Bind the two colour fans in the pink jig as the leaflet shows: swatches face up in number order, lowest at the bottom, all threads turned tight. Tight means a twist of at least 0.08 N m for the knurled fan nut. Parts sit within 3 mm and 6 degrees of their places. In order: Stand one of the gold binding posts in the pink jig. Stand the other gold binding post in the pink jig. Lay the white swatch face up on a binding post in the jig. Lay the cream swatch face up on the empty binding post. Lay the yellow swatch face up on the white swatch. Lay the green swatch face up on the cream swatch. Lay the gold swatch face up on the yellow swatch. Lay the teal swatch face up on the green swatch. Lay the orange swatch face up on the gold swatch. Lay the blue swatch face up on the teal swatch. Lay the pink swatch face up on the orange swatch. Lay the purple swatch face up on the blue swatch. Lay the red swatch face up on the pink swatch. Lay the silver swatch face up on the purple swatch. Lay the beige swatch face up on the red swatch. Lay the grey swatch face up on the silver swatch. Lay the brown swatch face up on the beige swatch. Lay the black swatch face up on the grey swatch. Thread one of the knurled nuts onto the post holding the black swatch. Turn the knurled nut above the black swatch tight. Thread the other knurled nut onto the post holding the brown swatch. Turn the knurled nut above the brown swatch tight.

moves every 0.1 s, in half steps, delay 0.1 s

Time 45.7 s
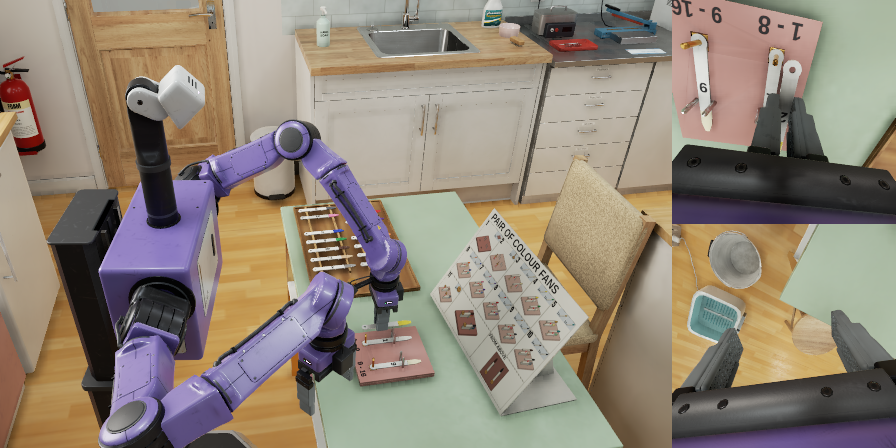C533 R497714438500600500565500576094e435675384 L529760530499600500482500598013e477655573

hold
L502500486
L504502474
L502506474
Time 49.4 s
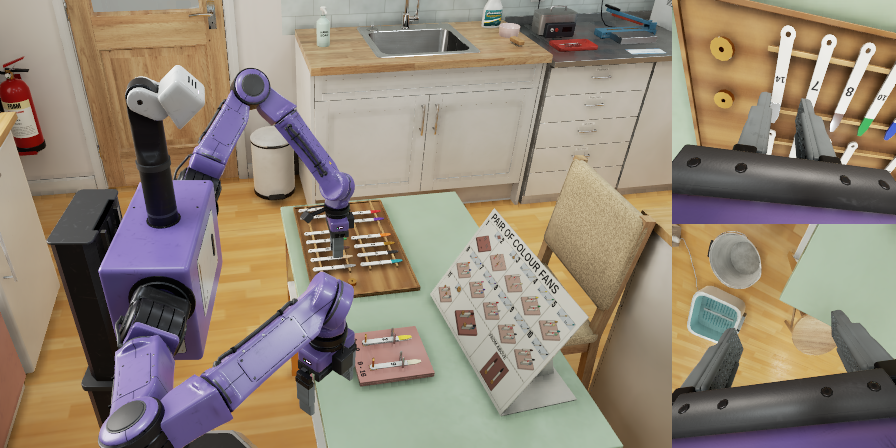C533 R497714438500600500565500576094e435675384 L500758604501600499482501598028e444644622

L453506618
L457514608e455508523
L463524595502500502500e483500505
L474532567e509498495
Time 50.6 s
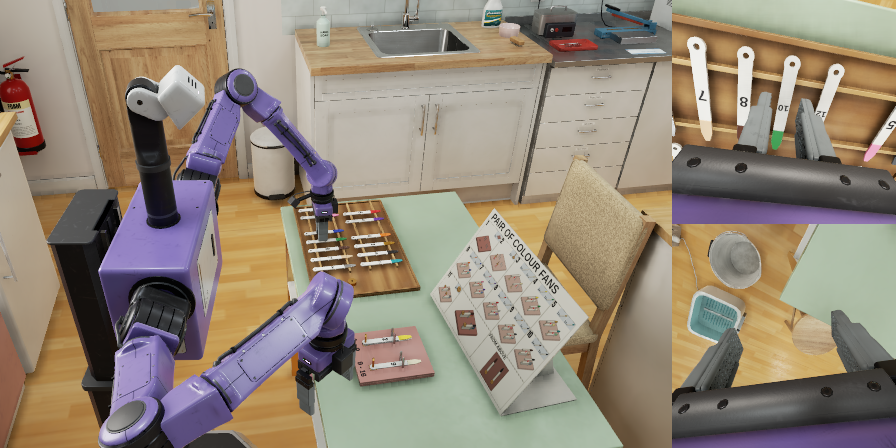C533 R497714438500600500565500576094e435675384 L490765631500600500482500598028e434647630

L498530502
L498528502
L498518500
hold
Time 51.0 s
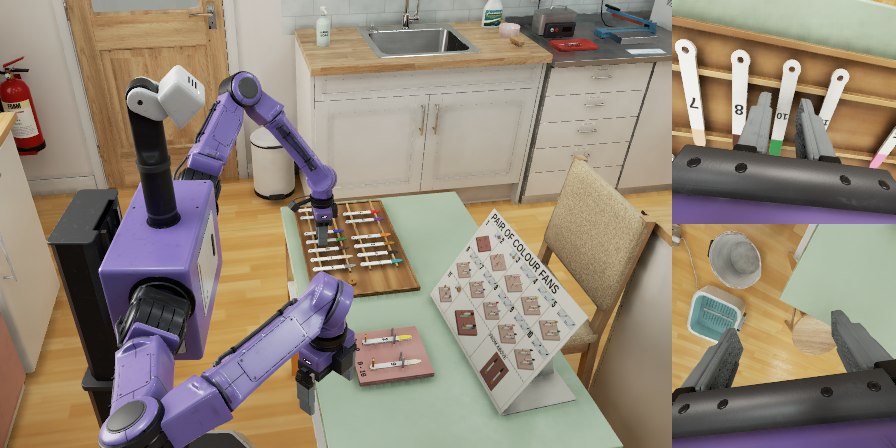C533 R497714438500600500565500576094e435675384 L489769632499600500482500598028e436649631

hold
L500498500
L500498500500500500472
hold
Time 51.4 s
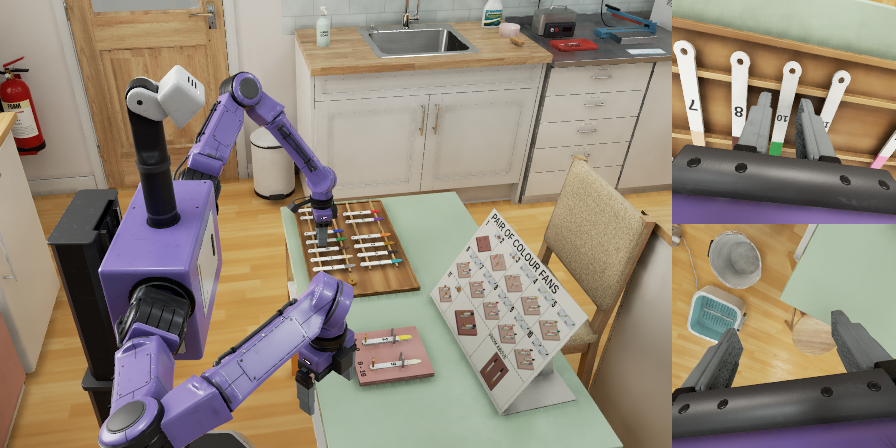C533 R497714438500600500565500576094e435675384 L489770631500600500482500598017e437649631

L500500500
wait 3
L503474496
L504448489
L515432460e495450459
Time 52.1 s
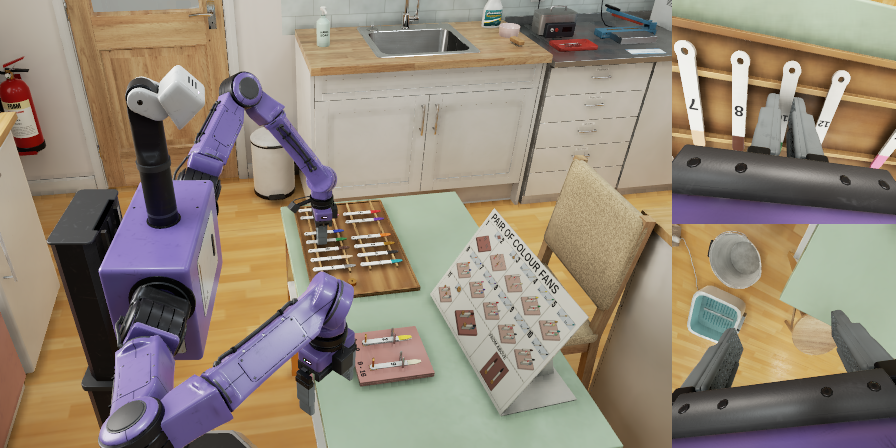C533 R498714438500600500565500576094e435675384 L490767631500600500482500598013e435647629

L527438430
L538460401
L544482388
L545496382
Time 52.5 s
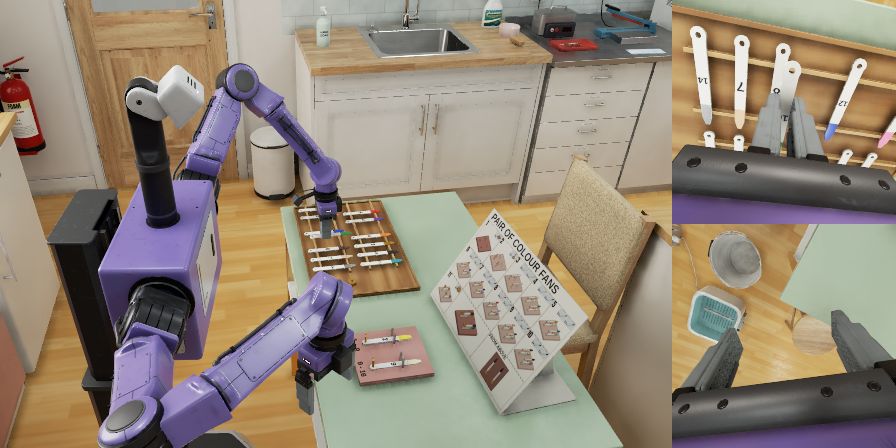C533 R497714438500600500565500576094e435675384 L494757620500600501482499598013e438640622

L545500382e560492448
L545500382e558498445
L545500382e557500443
L547500382e556502437
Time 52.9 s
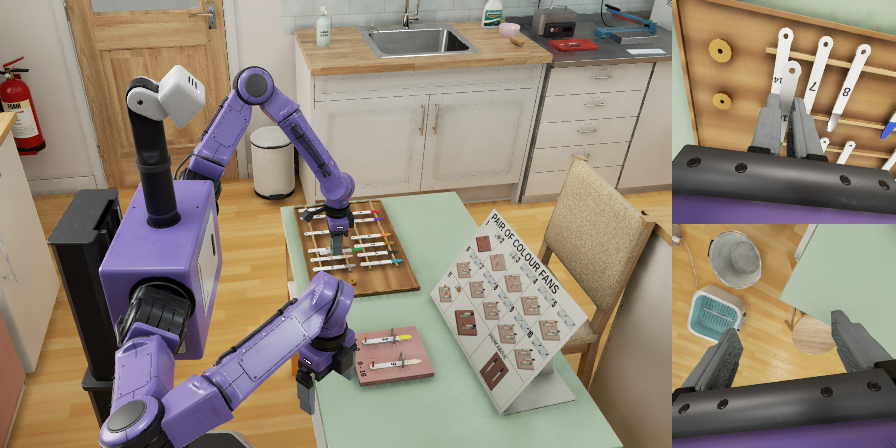C533 R497714438500600500565500576094e435675384 L502757596499600501482499598013e452638608

L547500380e554506434
L547500380e550510432
L547500380e549514431
L547500380e545516431
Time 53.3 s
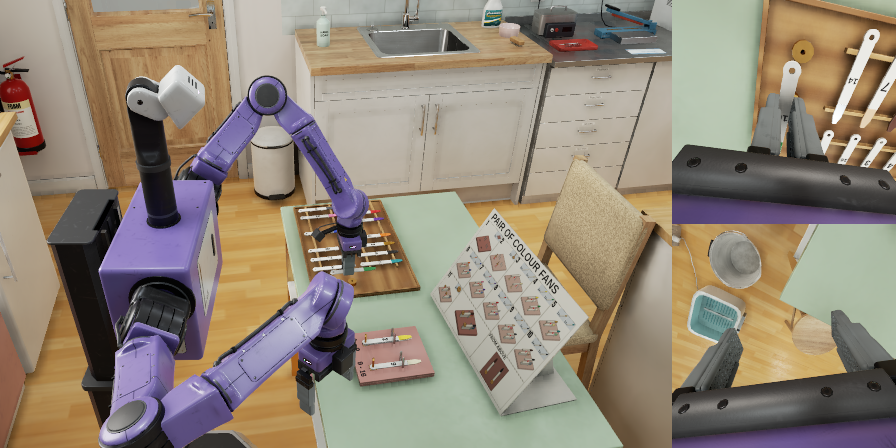C533 R497714438500600500565500576094e435675384 L511757574499600501482499598013e462639594

L547500380e543520430
L547500382e539524428
L547498382e535528427
L547498380e533532429
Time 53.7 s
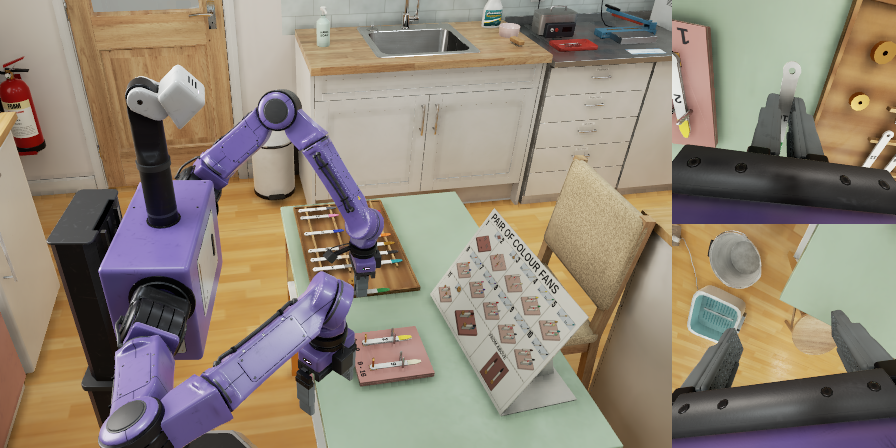C533 R497714438500600500565500576094e435675384 L518757555499600501482499598013e468642584

L547500380e531538428
L545502380e530544430
L543506382e530552434
L538508389e525554437
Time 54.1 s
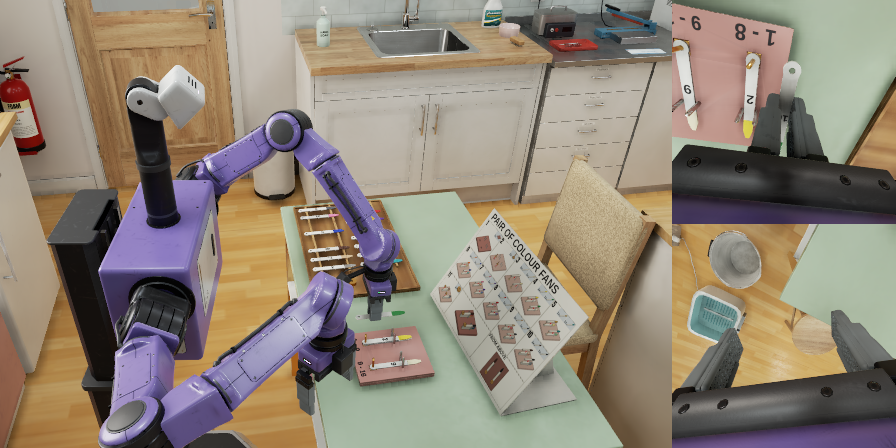C533 R497714438500600500565500576094e435675384 L527757530499600500482499598013e475652567

L531512402e519554438
L524512423e511544449
L516510444e507532463
L509506471e503518480
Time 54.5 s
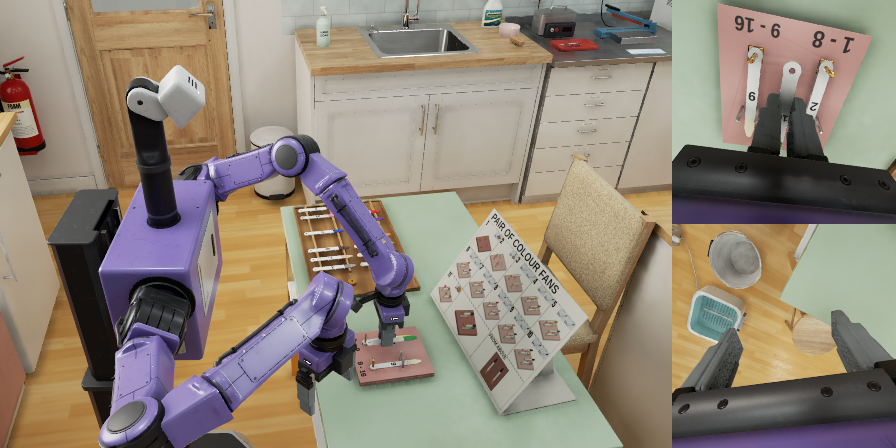C533 R497714438500600500565500576094e435675384 L532760513499600500482500598013e478660557

Le501506494
L502500500
hold
hold
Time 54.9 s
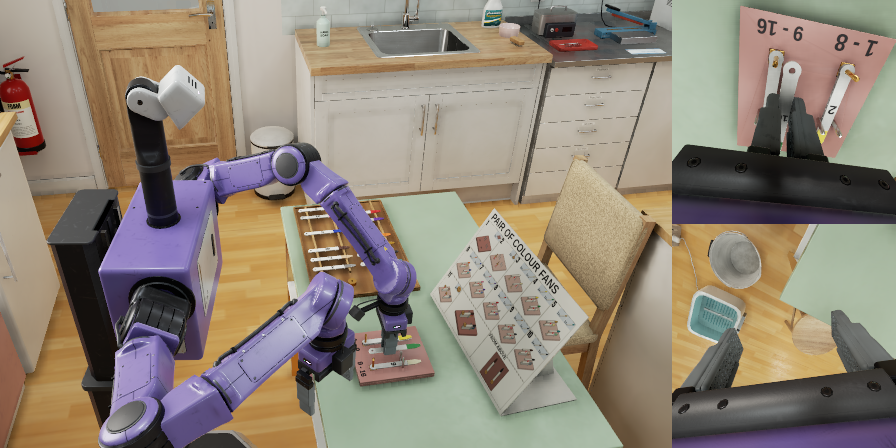C533 R497714438500600500565500576094e435675384 L532760510499600500482500598013e478661556

L502502486e504512499
L505502472e509522495
L504506474e507522495
L502510488e505514497
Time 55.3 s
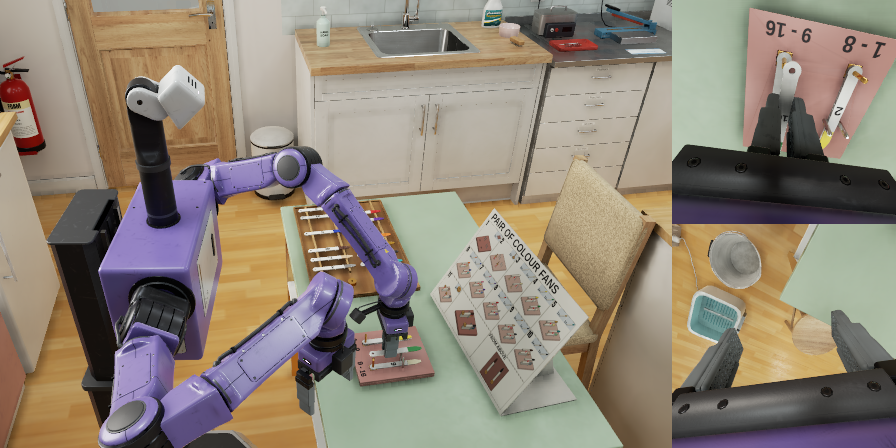C533 R497714438500600500565500576094e435675384 L533760507499600500482500598013e478663556

L500514498e502510498
L500516502e502508498
L500520502e505512497
L500526500e505514497
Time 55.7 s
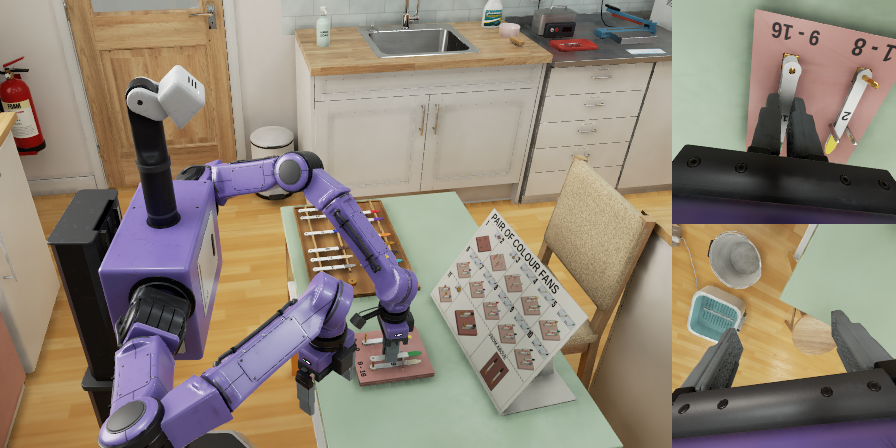C533 R497714438500600500565500576094e435675384 L533763506499600500482500598013e479666555

L500530500e506520499
L500536500e508524499
L502526500e507518505
L502508500500500498515e507510507
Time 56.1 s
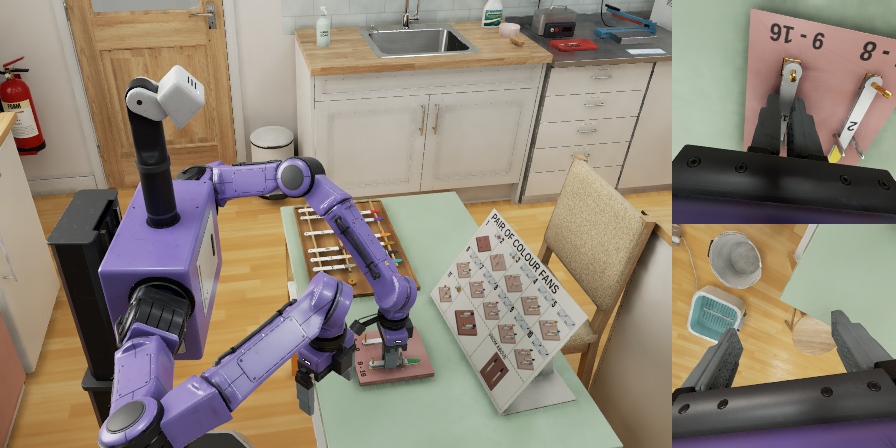C533 R498714438500600500565500576094e435675384 L533768506500600500482500598013e481669555

hold
hold
hold
hold
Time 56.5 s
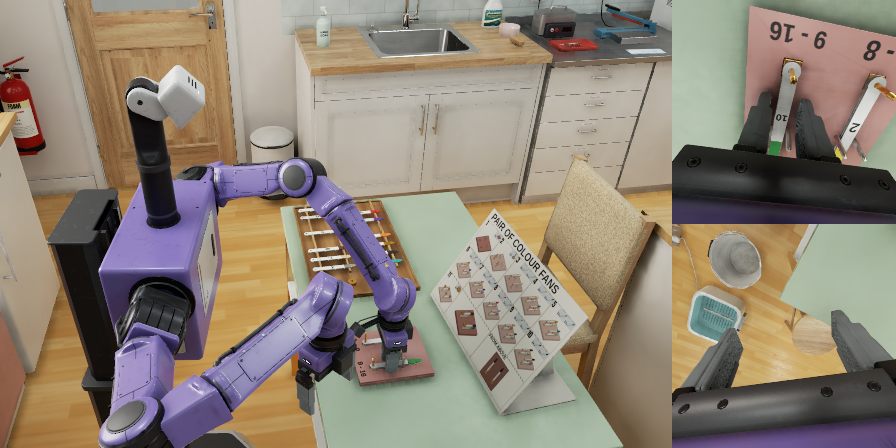C533 R497714438500600500565500576094e435675384 L533769506500600500482500598028e481670556

hold
L499472506
L499446516
L498432548
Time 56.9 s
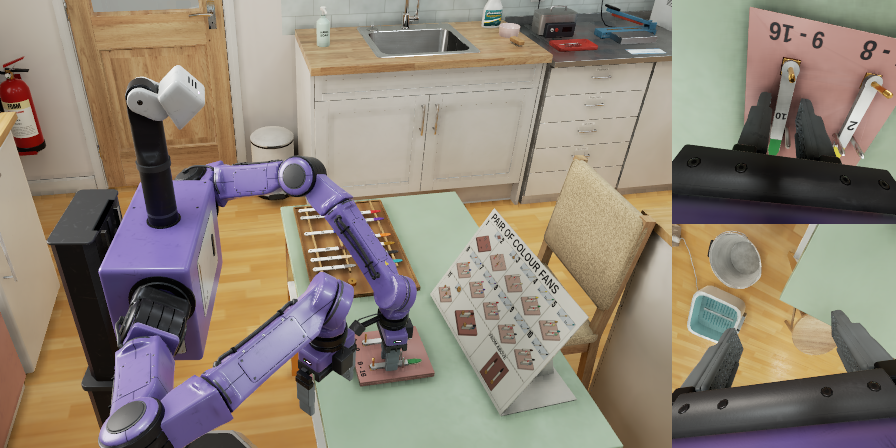C533 R497714438500600500565500576094e435675384 L533766507500600500482500598028e481669556

L494440582
L491462612e487444585
L490484628e488458593
L491500634e488470593
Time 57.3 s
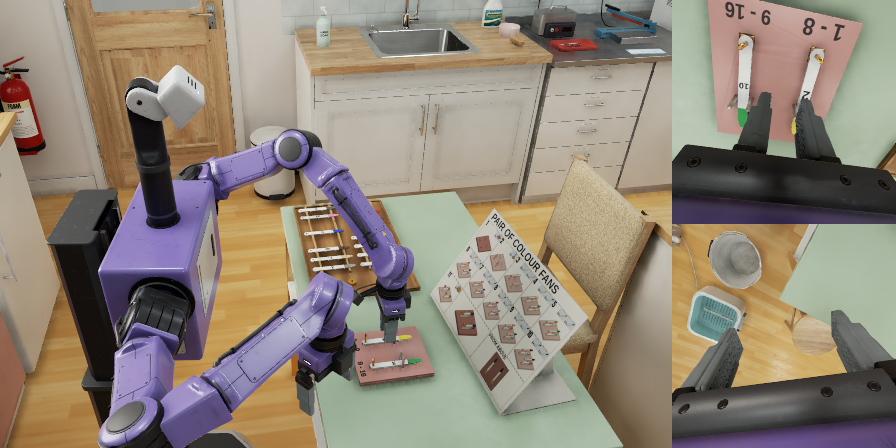C533 R497714438500600500565500576094e435675384 L532756522501600500482500598028e478658567

L491504634e485476589
L491504632e481482588
L489502632e477486585
L489502634e473490585
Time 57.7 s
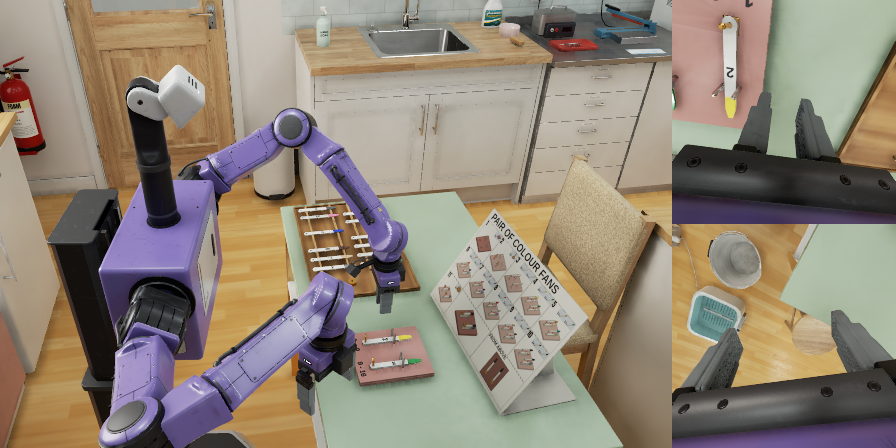C533 R497714438500600500565500576094e435675384 L531757549500600500482500598028e474652588

L491502634e471494582
L491504632e470500580
L491504632e466504577
L489504632e465508575
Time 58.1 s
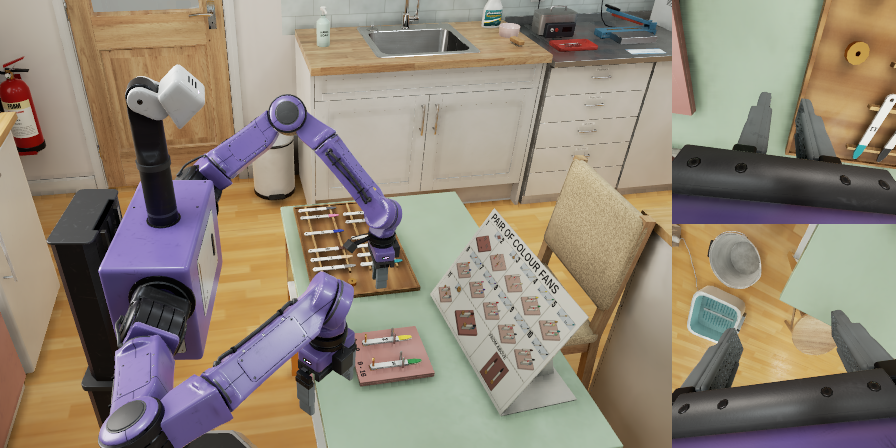C533 R497714438500600500565500576094e435675384 L529757574500600499482501598028e469652603

L491502632e463512573
L491502632e462516568
L491502632e462520564
L491502632e461522560
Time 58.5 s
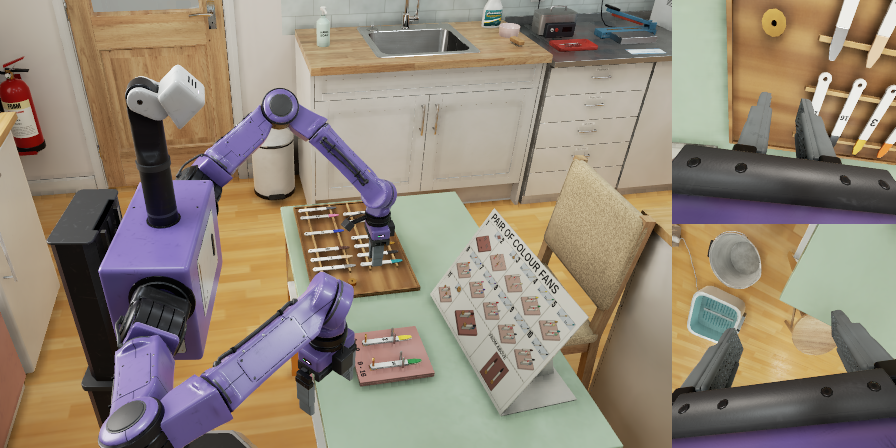C533 R497714438500600500565500576094e435675384 L528758599500600499482501598028e462654617

L491506630e464526555
L491512622e471530548
L492522606e481532537
L495532574e494530523
